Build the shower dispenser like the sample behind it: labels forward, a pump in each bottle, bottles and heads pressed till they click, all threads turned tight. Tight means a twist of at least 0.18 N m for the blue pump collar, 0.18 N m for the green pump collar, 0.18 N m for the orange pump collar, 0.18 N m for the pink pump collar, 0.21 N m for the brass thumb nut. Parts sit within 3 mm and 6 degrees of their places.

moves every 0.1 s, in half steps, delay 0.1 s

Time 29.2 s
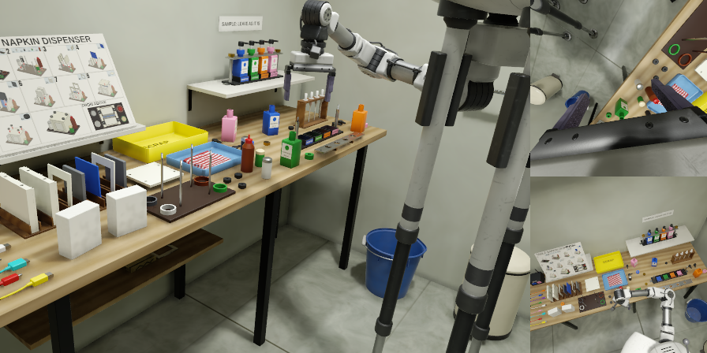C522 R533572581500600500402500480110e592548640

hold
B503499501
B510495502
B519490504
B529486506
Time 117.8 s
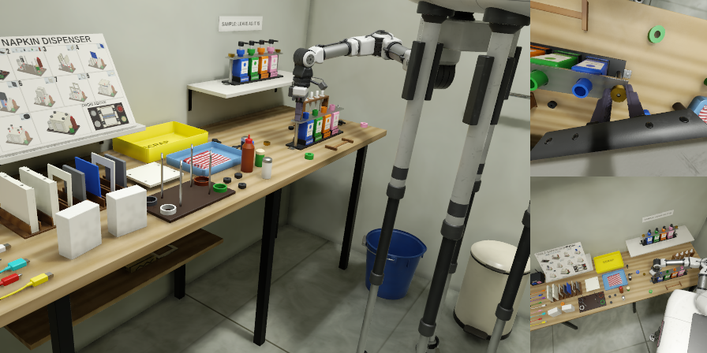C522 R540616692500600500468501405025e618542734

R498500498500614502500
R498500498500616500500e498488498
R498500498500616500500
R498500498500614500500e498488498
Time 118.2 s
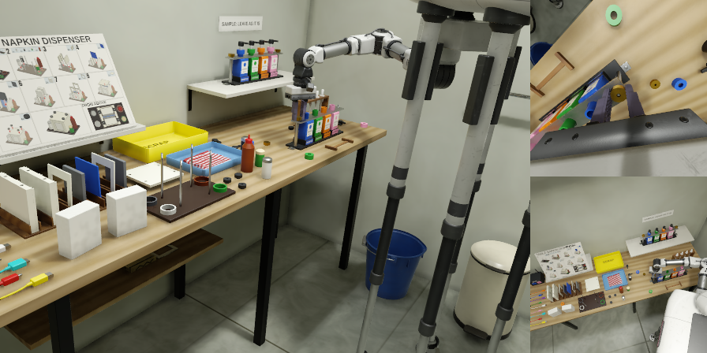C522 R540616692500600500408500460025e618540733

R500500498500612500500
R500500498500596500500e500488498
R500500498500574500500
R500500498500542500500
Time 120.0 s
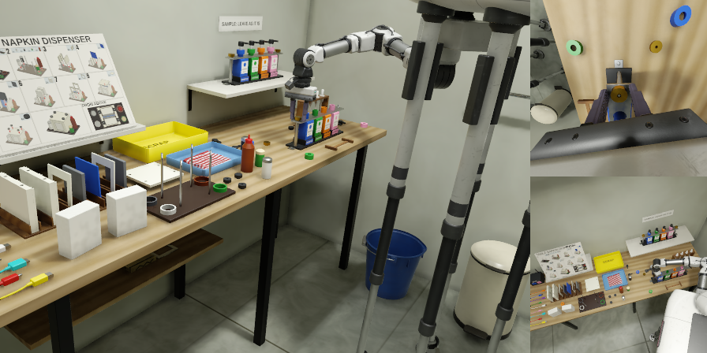C522 R540616692500600500407500536037e618538733

R498500500500386500500e500510502
R500500502500384500500
R500500500500384500500e502510502
R500502500500384500500e504508503
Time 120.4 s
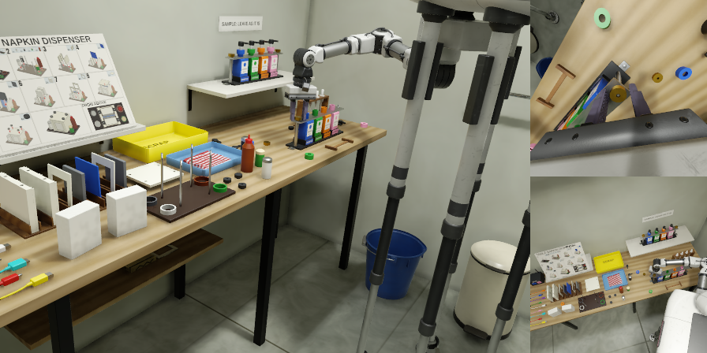C522 R540616692500600500409500458037e618541733

R500500500500384500500
R500500500500384500500e502508502
R500500500502384500500
R500500500502384500500e498504500
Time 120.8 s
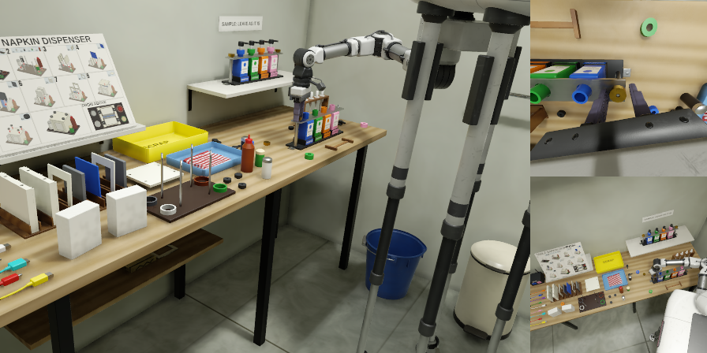C522 R540616692500600500481500402037e619543734

R500500500500384500500
R500500500500386500500e500504500
R500500500500386500500
R500500500500384500500e498506500
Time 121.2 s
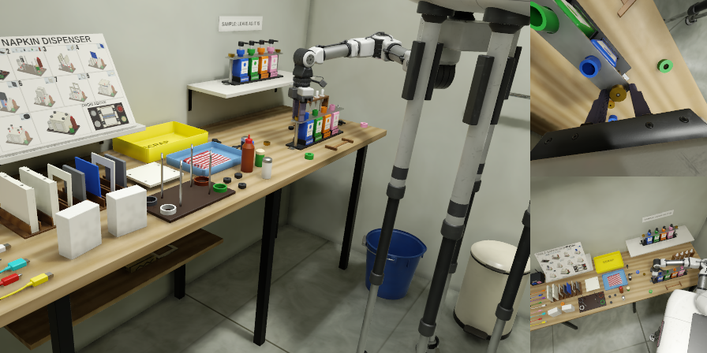C522 R540616692500600500552500414037e619544734

R500500500500384500500
R500500500500384500500e500500500
R500500500500384500500
R500500500500384500500e504504503
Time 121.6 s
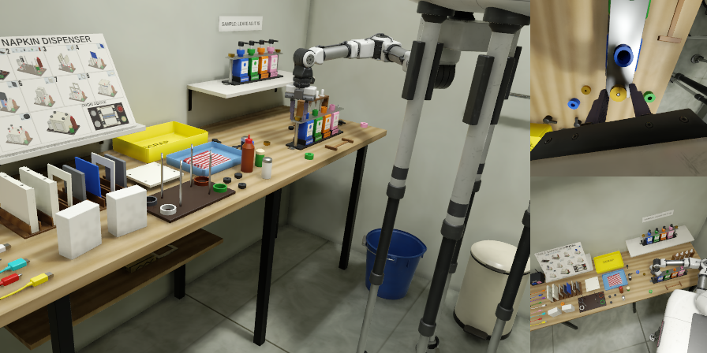C522 R540616692500600500600500492037e619546734

R500500500500384502500
R500500500500388502500e502500500
R500500500500404500500
R500500500502424500500
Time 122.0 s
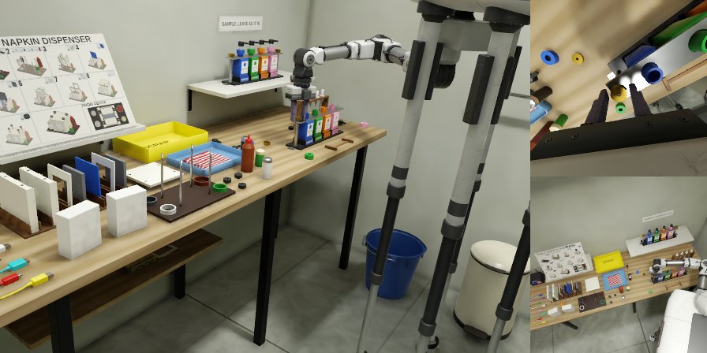C522 R540616692500600500574500567037e619547734

R500500500500456500500
R500500500500484500500
hold
R500500500
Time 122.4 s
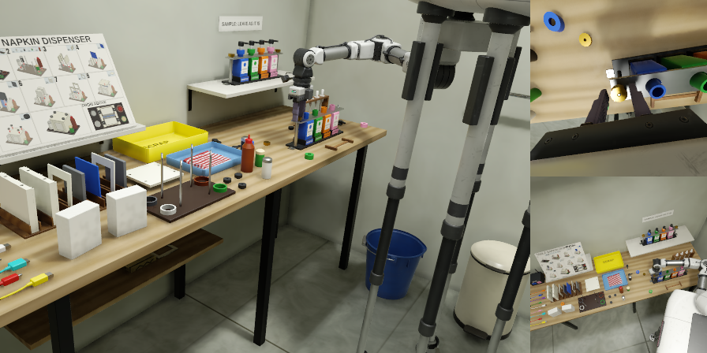C522 R540616692500600500553500585037e619548734

R500500500500500500463
hold
hold
hold
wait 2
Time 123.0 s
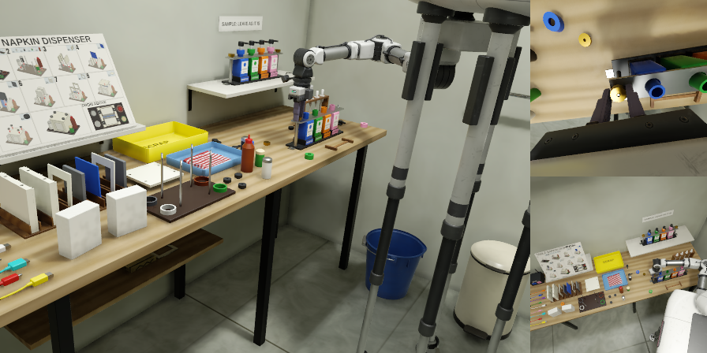C522 R540616692500600500553500585025e619548734

R500500500500506500500
R500500500500530500500
R500500500500560500500e500496500
R498500500500590500500e500490500
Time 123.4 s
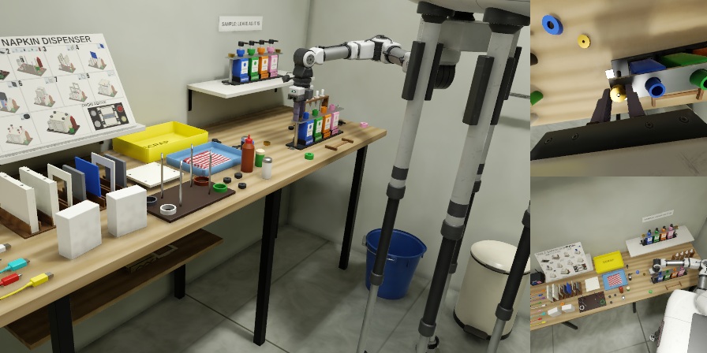C522 R540616692500600500565500576025e619547734

R498500500500608500500
R498500500500618500500e500496500
R500500500500622500500e502494500
R500500500500622500500e498488498
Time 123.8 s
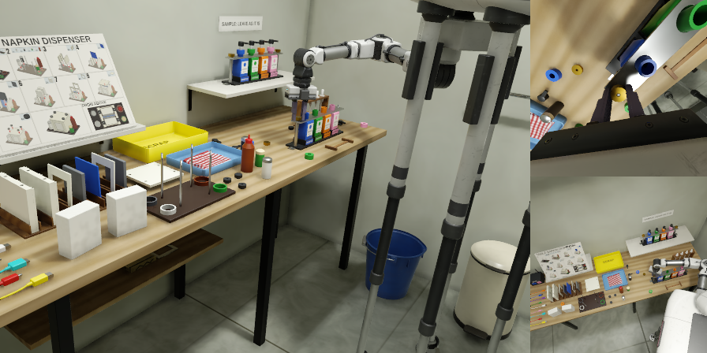C522 R540616692500600500598500519025e619547734

R500500500500622500500
R500500498500622500500e500494500
R500500498500620500500
R500500498500620500500e502490500
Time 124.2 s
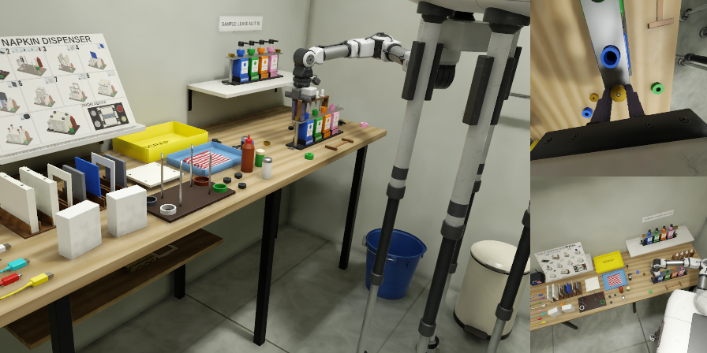C522 R540616692500600500577500436025e619545734

R500500498500622500500
R500500498500622500500e498488498
R500500498500622500500
R500500498500620500500e502490500
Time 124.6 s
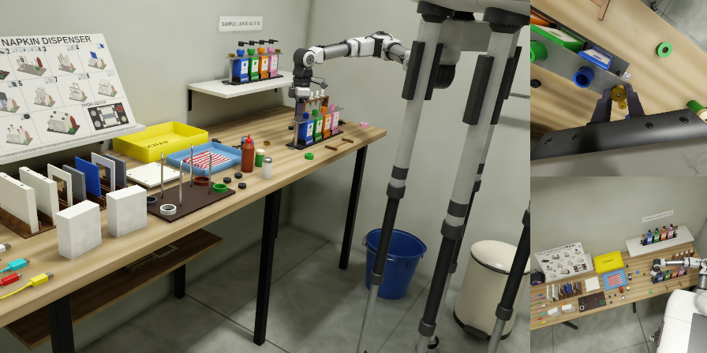C522 R540616692500600501488501401025e618543734

R500500498500620500500
R500500498500622500500e498488498
R500500498500622500500
R500500498500622500500e498488498
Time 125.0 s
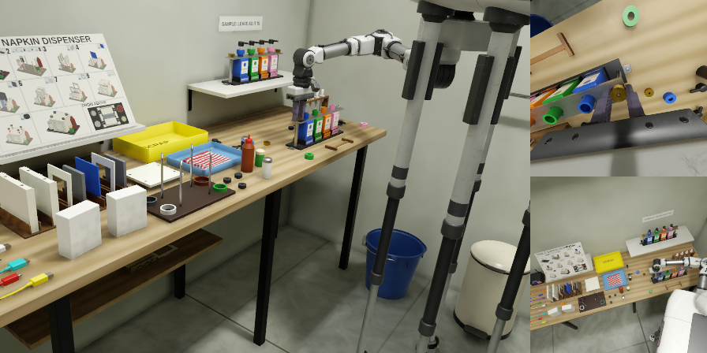C522 R540616692500600501423501437025e618541733

R500500498500618500500
R500500498500604502500e500488498
R498500498500584502500
R500500500500550500500
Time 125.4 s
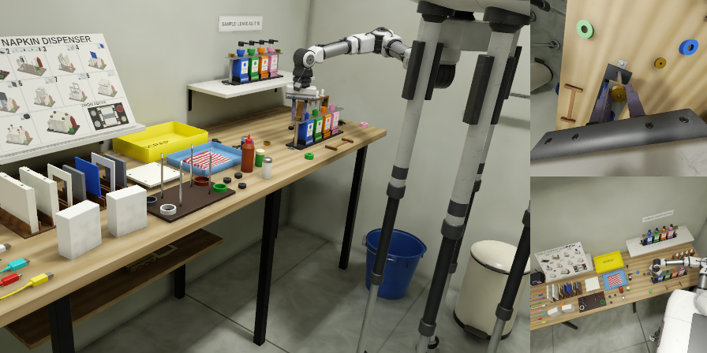C522 R540616692500600501402500519027e618539733

R500500500498522500500
hold
hold
R500500502500502500510
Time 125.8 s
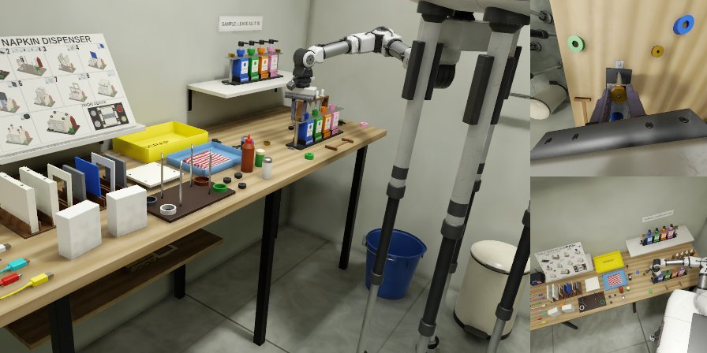C522 R540616691500600500406500533027e618539733

hold
hold
hold
hold
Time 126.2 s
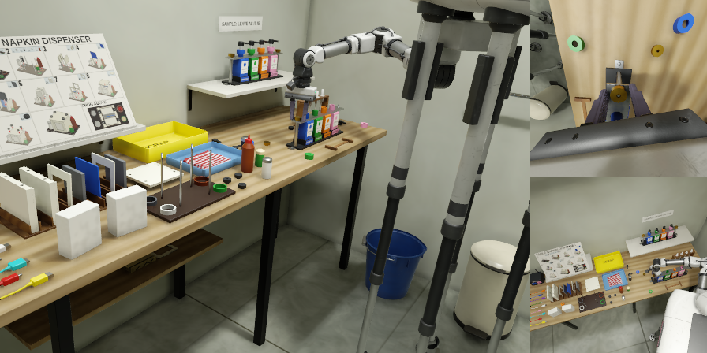C522 R540616692500600500406500534037e618539733

hold
R500480500
R498456500500496500500e505474497
R488434500500478500500e497466492
R476430499500456500500e487474490
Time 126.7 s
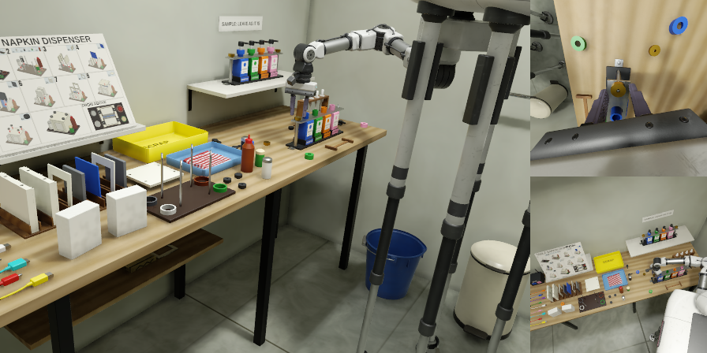C522 R539608692500600500404500528037e619535732

R464462499500438500500e473496490
R455502502500426500500e461520491
R449534501500422500500e455534490
R449546501500420500500e453538487
